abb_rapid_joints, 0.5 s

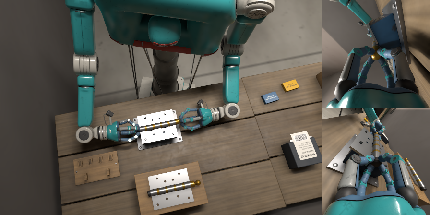R joints 27 6 -7 46 92 -96 -20, 397 -60 932, -27 96 -10, 96 28 0, 16, tips 0 -15 122, 15 0 122, 0 15 121, -14 0 121. L joints -13 1 3 89 95 -76 -85, 325 123 932, 36 -93 0, -30 -11 -95, 13, tips 0 13 121, 14 0 121, 0 -14 121, -13 0 121. Torso joints 621. Base. Camera 619 85 1943, -32 -6 -95, -17 99 0
T_ROB_R: MoveAbsJ [26.7,5.7,-6.8,46.5,92.3,-95.5,-19.6], vmax, fine, tool0;
T_ROB_R: g_MoveTo 16.2;
T_ROB_R: Set_thumb [0.0,-14.7,121.6];
T_ROB_R: Set_index [15.4,0.0,122.0];
T_ROB_R: Set_middle [0.0,14.9,121.4];
T_ROB_R: Set_ring [-14.4,0.0,121.5];
T_ROB_L: MoveAbsJ [-13.1,0.6,3.2,89.1,94.9,-76.3,-85.0], vmax, fine, tool0;
T_ROB_L: g_MoveTo 13.0;
T_ROB_L: Set_thumb [0.0,12.8,121.0];
T_ROB_L: Set_index [13.6,0.0,121.1];
T_ROB_L: Set_middle [0.0,-13.5,120.8];
T_ROB_L: Set_ring [-12.7,0.0,120.8];
Set_torso [620.5];
Set_base [0.0,0.0,0.0];

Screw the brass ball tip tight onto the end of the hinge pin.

T_ROB_R: MoveAbsJ [26.5,5.5,-7.0,47.1,92.1,-95.2,-18.7], vmax, fine, tool0;
T_ROB_R: g_MoveTo 2.7;
T_ROB_R: Set_thumb [0.0,-12.7,120.6];
T_ROB_R: Set_index [11.6,-1.0,121.0];
T_ROB_R: Set_middle [0.0,11.0,119.4];
T_ROB_R: Set_ring [-10.3,-1.0,119.4];
T_ROB_L: MoveAbsJ [-13.2,0.7,3.2,89.2,95.1,-76.5,-86.6], vmax, fine, tool0;
T_ROB_L: g_MoveTo 0.6;
T_ROB_L: Set_thumb [0.0,10.9,120.1];
T_ROB_L: Set_index [9.6,0.0,120.1];
T_ROB_L: Set_middle [0.0,-9.5,119.8];
T_ROB_L: Set_ring [-8.7,0.0,119.8];
Set_base [0.1,0.0,0.0];
